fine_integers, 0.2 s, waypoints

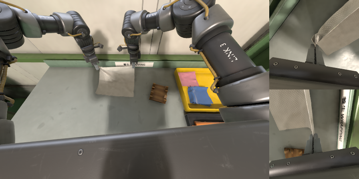R 609 -42 139, 3 -1 -100, 100 -2 3, 2. L 622 224 133, 1 0 -100, -88 -47 -1, 2. Base. Head -5 58. Camera 119 -6 602, 53 -5 -85, -9 -100 0
60921,-4204,13896,22291,21754,255,163,62218,22385,13270,-26933,16101,-69,199,0,0,0,-889,10116

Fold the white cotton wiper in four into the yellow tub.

58991,-4325,14174,22335,21418,510,36,60637,22332,13248,-27022,16030,58,40,-1,0,0,-903,10112
